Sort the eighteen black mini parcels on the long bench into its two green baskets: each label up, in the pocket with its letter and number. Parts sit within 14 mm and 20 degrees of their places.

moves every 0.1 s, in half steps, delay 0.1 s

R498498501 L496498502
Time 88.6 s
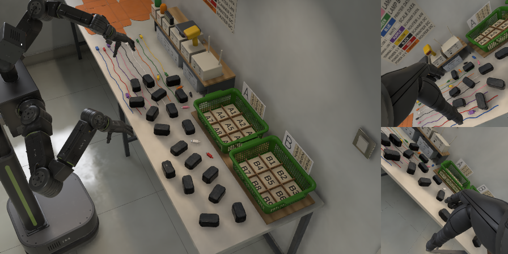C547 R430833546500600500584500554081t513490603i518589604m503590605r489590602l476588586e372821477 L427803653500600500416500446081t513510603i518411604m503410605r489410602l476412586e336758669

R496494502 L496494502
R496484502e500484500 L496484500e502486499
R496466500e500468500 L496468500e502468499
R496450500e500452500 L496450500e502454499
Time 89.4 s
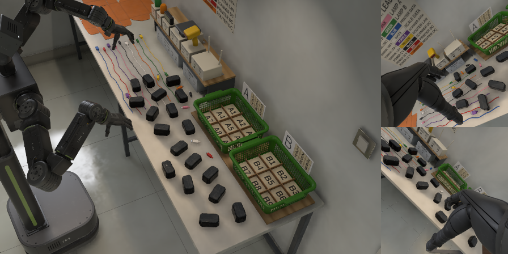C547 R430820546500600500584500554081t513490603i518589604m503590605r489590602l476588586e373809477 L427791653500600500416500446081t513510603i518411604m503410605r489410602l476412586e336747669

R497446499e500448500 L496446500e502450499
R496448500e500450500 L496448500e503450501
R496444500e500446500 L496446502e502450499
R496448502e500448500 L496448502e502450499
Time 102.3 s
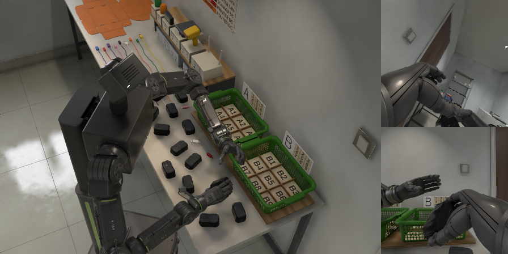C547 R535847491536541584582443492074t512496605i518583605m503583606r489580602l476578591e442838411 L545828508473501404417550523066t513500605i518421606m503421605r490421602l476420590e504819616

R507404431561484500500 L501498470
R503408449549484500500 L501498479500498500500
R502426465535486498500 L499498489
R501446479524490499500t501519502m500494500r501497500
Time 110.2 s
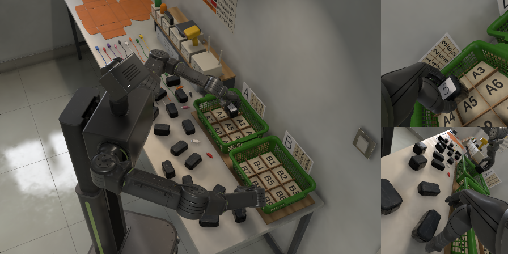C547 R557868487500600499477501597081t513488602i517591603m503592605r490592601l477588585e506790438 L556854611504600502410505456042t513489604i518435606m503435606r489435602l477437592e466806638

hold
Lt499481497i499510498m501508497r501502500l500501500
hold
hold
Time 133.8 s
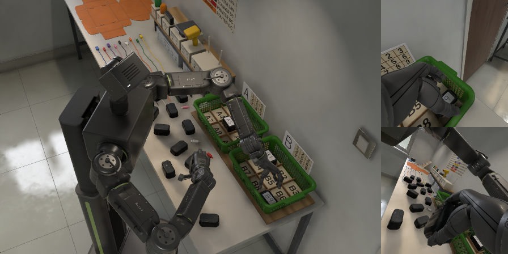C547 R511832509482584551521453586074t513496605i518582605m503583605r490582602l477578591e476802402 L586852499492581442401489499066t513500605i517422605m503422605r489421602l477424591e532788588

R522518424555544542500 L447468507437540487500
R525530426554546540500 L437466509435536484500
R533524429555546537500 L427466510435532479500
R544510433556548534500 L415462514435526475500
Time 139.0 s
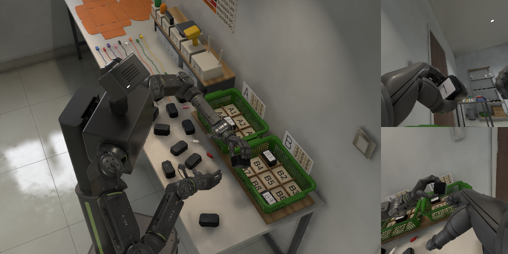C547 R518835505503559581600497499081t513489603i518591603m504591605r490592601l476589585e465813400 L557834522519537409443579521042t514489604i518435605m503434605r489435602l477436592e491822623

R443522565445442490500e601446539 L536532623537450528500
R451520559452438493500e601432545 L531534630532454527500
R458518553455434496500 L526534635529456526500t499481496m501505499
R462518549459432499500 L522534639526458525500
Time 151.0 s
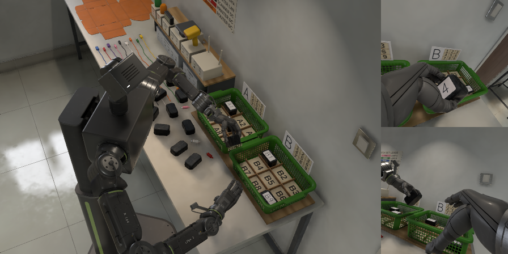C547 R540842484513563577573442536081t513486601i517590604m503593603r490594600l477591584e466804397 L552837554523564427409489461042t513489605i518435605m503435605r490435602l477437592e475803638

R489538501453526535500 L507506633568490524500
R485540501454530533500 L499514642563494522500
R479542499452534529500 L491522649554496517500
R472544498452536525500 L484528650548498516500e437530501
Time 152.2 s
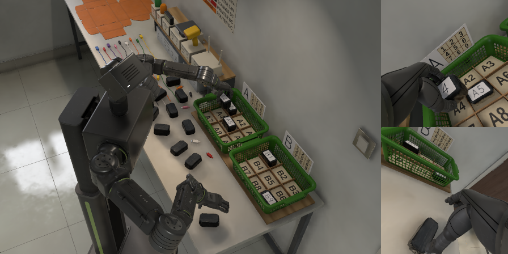C547 R528865481502600505600498501081t513486601i517590604m503593603r490594600l477591584e489790411 L546852627506600498411504455042t513489605i518435605m503435605r490435602l477437592e448812635

R487512497490508503500 L491508531
R493504499
hold
L496498500
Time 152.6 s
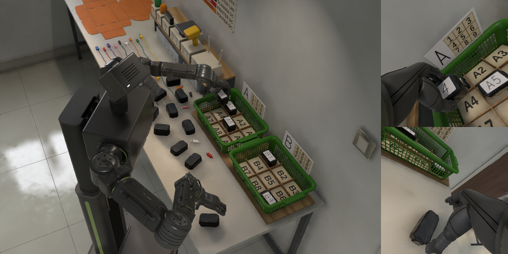C547 R526868480500600499600500496081t513486601i517590604m503593603r490594600l477591584e491791413 L545854633505600502410505456042t513489605i518435605m503435605r490435602l477437592e447813635

hold
R498502501 L497500499
R498518501 L497514499501500502500
R498540501e504524507 L499532498501502502500
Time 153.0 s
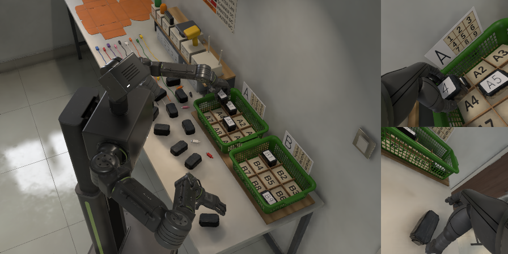C547 R526868480500600499600500496081t513486601i517591604m503593603r490594600l477591584e491792413 L545854633504600502410505456042t513489605i518435605m503435605r490435602l477437592e447813635

R498566501e505540515 L499556498499504503500
R499584503e506550520 L499576498497506504500
R498582501e503550519 L497590499
R498566501t500500501i500496502m500497502r500497502l500496503 L497592499499504503500
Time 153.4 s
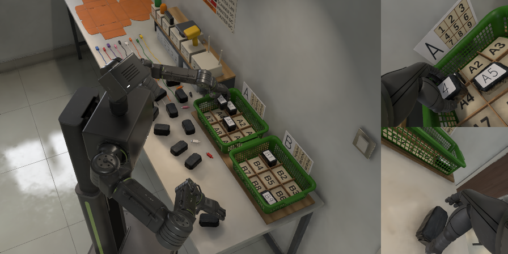C547 R526881481500600499600500496081t513486601i517591604m503593603r490594600l477591584e492800417 L545867633502600501409502459042t513489605i518435605m503435605r490435602l477437592e448815634

R496540497t500505503i500490502m500491502r500491502l500492505 L496578497
R496520497t500510504i500487502m500488502r500488502l500490506 L496558497t499485498i499507499m501504499l500501500
Rt500512503i501500500m500488500r500489500l500492504 L497532499t499495500i500502500m500502500r500501500l500501500
Rt500499500i500507499m500488500r500488500l500491504 L497516499t500501500i500499500m500499500r500499500l500499500
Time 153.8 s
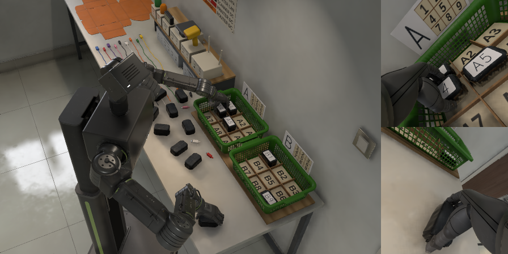C547 R526887481500600500600500496081t513489603i518583605m503583605r490582602l477581589e492803418 L545877633503600501409503460042t513490605i517434605m503435605r490435602l477437592e449819632

R500502500t500501500i500498501m500501500r500495500l500497501 Lt500501500m500499500r500498500l500498500
R501500502500498500500t499508502i500490501m500499500r500498500 L498512501t500501500i500498500m500498501r500497500l500497500
R501490502t499522505i500486502l500502499 L498496501t500502500i500497500m500497501r500497500l500497500e504488507
R501478502i500492501m500498500 L498476501t500504500i500496500m500495501r500496500l500496500
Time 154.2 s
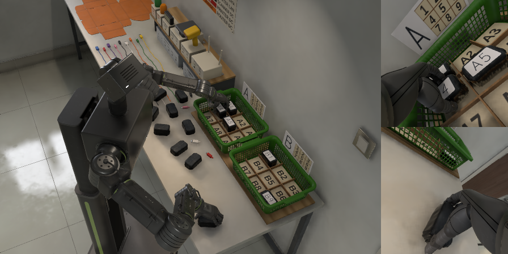C547 R526886481500600500600500497081t513487602i518582605m503583605r489581602l477575591e492803418 L545877633503600502409504459047t513492605i518432606m503433605r489433602l477434592e449819632

R503456501i499492501m500496500 L500442500t500503500m500495501
R500436500502500499500i499489501m500494500r501495501e500460487 L501412493m500497500r500497500
R502416499510498497500i499487502m500493501e491448473 L504404455492506493500t500499500m500499500l500495500
R507402501520496494500e480440461 L512414413483512484500
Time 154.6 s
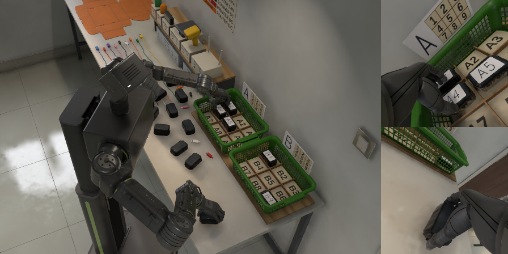C547 R527877481500600501600500498079t513491604i518583605m503583605r489582602l477576591e491797415 L546866631503600500408503460053t513494605i518429606m503429606r489429602l477431592e448815634

R519390502531494491500e462442448 L520434377476516474500t500498500m500501500l500497500
R524384503539490489500e450442442 L527452360470518468500t500503500i500495500m500496500r500495500l501497500
R530378505546488485500e438452440 L529464350467520465500t500507500i500492500m500493500r500492500l501495499
R530378505551488485500e435456443 L528470344464522465500
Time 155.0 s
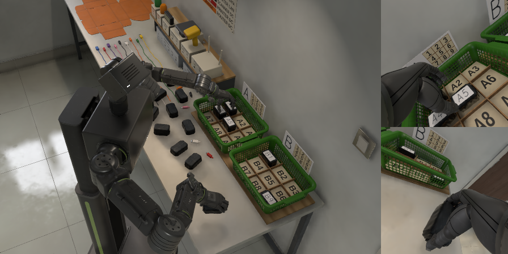C547 R531857483506597523600494502079t513490603i518582605m503582606r489581602l477577591e484787405 L551856608519597483406513468058t513496605i518425606m503426606r489425603l477424591e448819632

R530380502554486483500 L523472342461524464500l500496498
R532390502557486484500 L518478342456528462500l499497499
R532406497559484483500 L510480344449530461500
R530430493559482483500 L501484344442534462500
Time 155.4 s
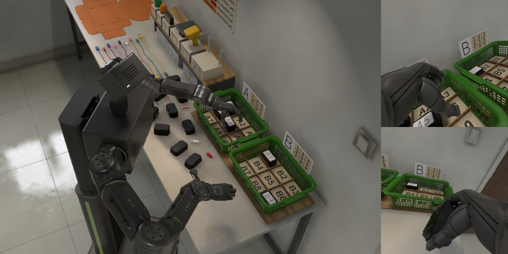C547 R537837484511584554598483507079t513490603i518582605m503582606r489581602l477577591e472783397 L555852580534583457406527478066t513500605i518421606m503422606r489421602l477421590e450830625

R525466487560480485500t498517503i499490501m501495500r501497500 L492488352439538464500
R519494484559480483500 L486488359438540467500
R509512482557484484500 L481482362436544472500
R501514479554490482500 L478474361436548476500
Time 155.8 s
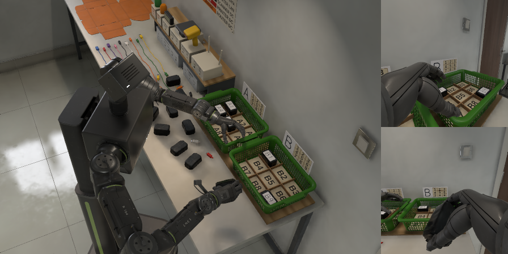C547 R541832483509559580595471510079t512491603i518582605m504583606r489582602l477577591e465795394 L554848553534554423409540488066t513501605i518421606m503422606r489421602l476420590e454834622

R493506481553498480500 L475464358440552484500
R488496481553504480500 L476456360447554489500e645464507
R484486481552508478500t501517503 L475448362452556493500
R483478484550510479500 L476442364457556495500
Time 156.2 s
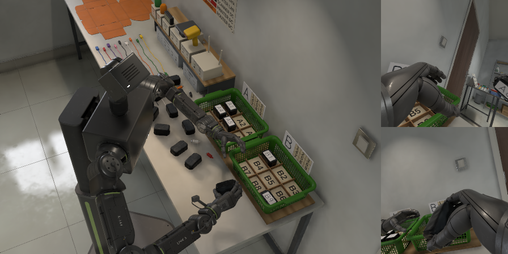C547 R540830481514530594591458500079t511491603i518582605m504583606r489582602l477578591e454815397 L550840527510522403411546502067t513501605i518421606m503422606r489421602l476420590e477829624

R482476487545512482500 L478444379465552498500
R484478490537512485500 L482448395472546498500
R486482494529510487500 L486458420479536499500
R489486497522508491500 L488470441486526498500
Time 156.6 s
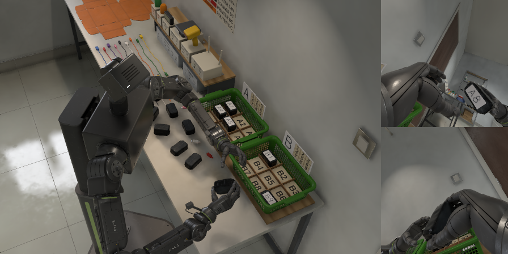C547 R537825478522506597586451483079t512491603i518582605m504583606r490582602l477578591e446827402 L546830507482503402414549517067t513501605i518421606m503422606r489421602l476420590e495828615

L492482466493516499500
hold
R496498502
hold
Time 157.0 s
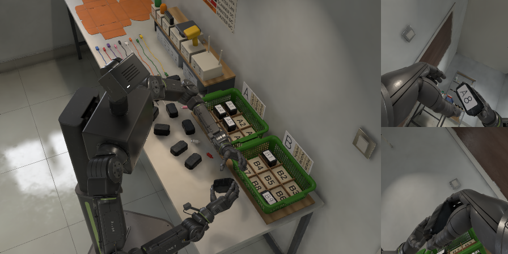C547 R537824478524500597584450479079t512491603i518582605m504583606r490582602l477578591e444830404 L545828503476500403416550521067t513501605i518421606m503422606r489421602l476420590e500828612

hold
R500500504501498506500 L496498500497500495500t500501500r500501500l500501500
R502500508503498514500 L495498498496502488500t500496500i500502500m500501499
R506500512506496526500t501515503i499489501m500495500r501496501 L495498496492504479500t500500499i500501500
R508502516509494536500 L495498496490504471500t500498500i500501500m500501500
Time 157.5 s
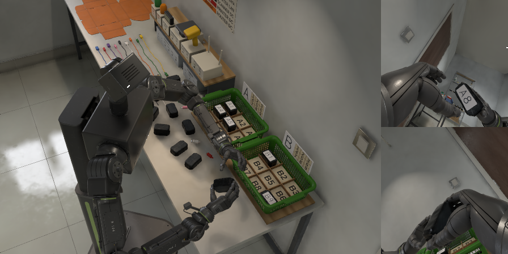C547 R537824479523500597587455479079t512491603i518582605m504583606r490582602l477578591e445829403 L545828503475500403418554521064t513499605i518422606m503422605r489422602l477421590e500829611

R511502521510490546500 L495496494484506461500t500491500i500506500m500503500
R513502525512488554500 L491494491483506453500t500499500i500500499m500499500l501501501
R515502526513488561500 L490494489480508447500t500501500i500499500m500499500
R515502526514488562500t499516503r500498500 L490496489478510444500
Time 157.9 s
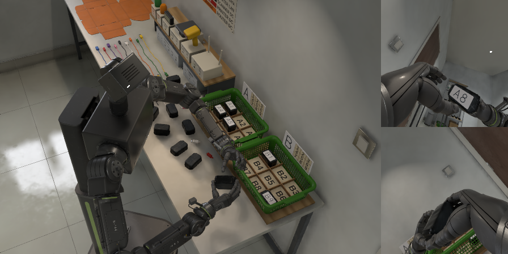C547 R540825483518499598597483483079t513491603i518582605m503582606r490581602l477578591e450824401 L544827501471497404434573518058t513495605i518425605m503424605r489422602l477421590e503831605

R513502525511490557500 L492496488478510444500l500499500
R510502520509492549500 L491496487480508447500
R505502515505494536500 L490496480484506456500
R504500512504496525500 L490496471487506466500
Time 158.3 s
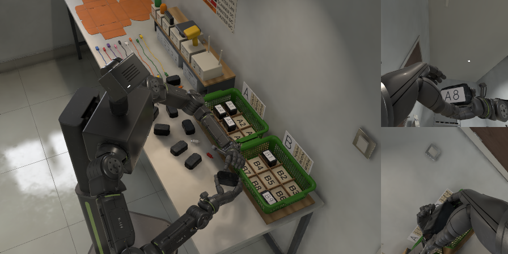C547 R542826487512497599598518489079t513491603i517582605m503583606r489582602l477578591e458815398 L543827499465496406463593510063t513498605i518423606m503423605r489422602l477422590e508833596

R501500506503496514500 L492496466
L493498465497502490500t500499500i500502500m500503500r500502500l500503501
R498498501 L494498476t500493500i500507500m500508500r500508500l500508501
L495500487t500490500i500511500m500512500r500511500l500512501
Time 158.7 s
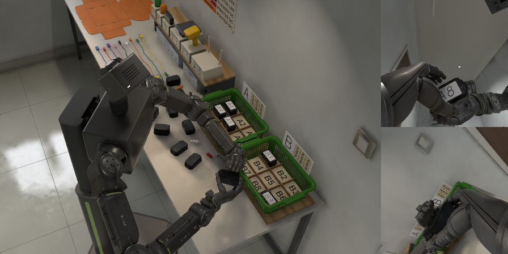C547 R543826488511496599596527491079t512491603i517582605m503583606r489582602l477578591e461812398 L542827493463496407475597506062t513498605i518424606m503424605r489423602l477424591e510834590

Lt500490500i500511500m500512500r500511500l500511500
Rt500511502i500492501m500496500l500501500 Lt500490500i500511500m500512500r500512500l499510500
R497498504t500504501i500497501m500499500r500499500 L499498503t500499500i500501500m501500500r500505500l500502500
R498498505t500499500i500501500m500501500r500501500 Lt500491499i500502499m500500499r500501500
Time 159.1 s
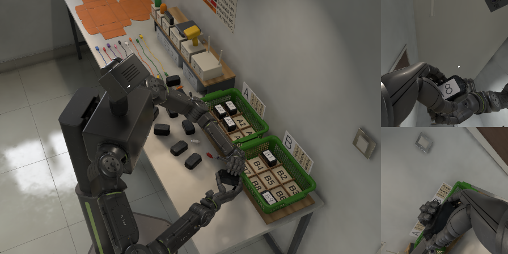C547 R543826488510496599596527491079t512491603i517582605m503583605r489582602l477578591e461812398 L541827492463496407475597506045t513492605i518434606m503435606r489436603l477437592e510834589

Rt500499500i500501500r500502500l500501500 L497500504t501483498i500505499m500501499r500502499
Rt500499500i500502500m500502500r500502500l500502499 Lt500481497i499507499m500503499
Rt500499500i500502500m500503500r500503500l500502499 Lt500480497i499510499m500507499r500503499
Rt500497499i500506499m500506500r500506500l500506497 L497498504i500511499
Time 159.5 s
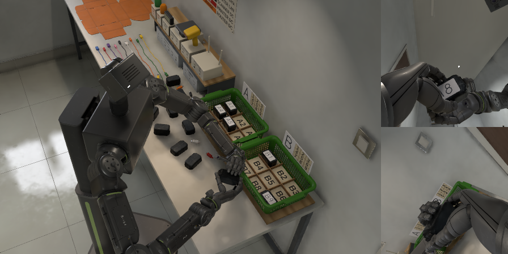C547 R543826488510496599596527491081t513487603i517585605m503585605r489584602l477579590e461812398 L542827493463497407475597506044t513490605i517433605m503434605r489435602l477435592e510834590

R497500495t500492495i500511495m500510497r501511497l499514492 L501496515
R497500486i500508496 L503496532502496504500
R496500479499502498500t500498498 L508492550511484508500
R494500480497502495500t501502501i500502499 L509486563521472514500
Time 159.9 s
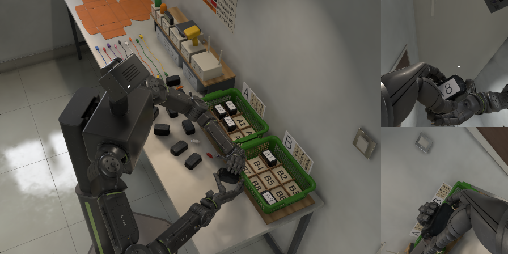C547 R543826487510496599596527491081t513480598i517593603m503594603r490594600l477589585e460810397 L542827496464497407474596507044t514490605i518434606m503434605r489435602l477435592e508833595

R494500488497502486500i500502498l500502498 L515478573531458520500
R496500493495502478500t501498499i500495502m501497502r500498501l500496503 L517474581538448526500
R496502497493504470500t499498499i500489503m501491503r500492503l500491505 L520476587541442531500
R497502499492504466500t499505502i500488502m500487502r500489503l500491505 L518482592541442533500
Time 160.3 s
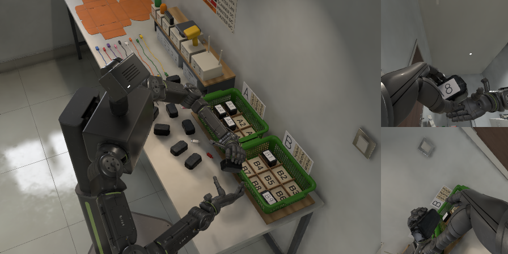C547 R542826484511497599598517489081t514482599i517589604m503594604r490594600l477588585e458813397 L546824509489513401458589516044t514490605i518434606m503434605r489435602l477435592e497826615

R495504496492506462500t499511505i500496500m500488501r500489502 L517494595540444534500
R495504489492508459500t500512505m500495500l500499501 L516506597538444535500
R491504482492508457500t500511503i500499499m500496500r500495500l500499501 L516522606535446538500
R489504479492508457500t500510501 L514534616533444542500t499481497r501502500
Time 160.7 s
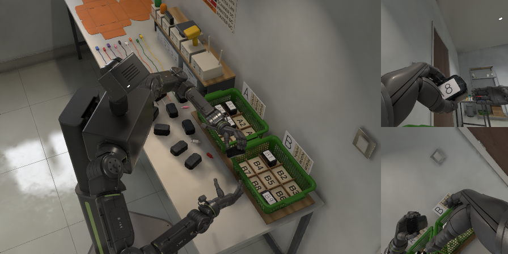C547 R542827483515500599599494485078t513491604i517582605m503581605r490582602l477581589e453821400 L551824526517537409435574517044t513490605i518434606m503434605r489435602l477435592e480822628

R489504479491508460500t500502500i500495500m500496500 L509548632530444545500
R489504483492508462500t500507502i500494501m500496500r500499500 L503556642531442547500
R488502486493508465500t500502500i500499500m500499500e480532517 L493560649532444549500
R490502489495508469500i500502500m500501500 L485560651532444549500
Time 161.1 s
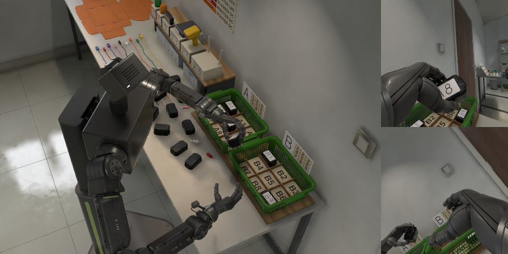C547 R540828479519501598593469482065t513499605i517576606m503577605r490580602l477580590e449825402 L552833549531560426413550504044t513490605i518434606m503434605r490434602l477435592e459825629

R491502491496506475500 L477560653532446549500
R494502492496506479500 L472558651532448549500
R495500494498504483500 L468556649531450547500
R495500496498504487500 L466552645533454546500e466470513
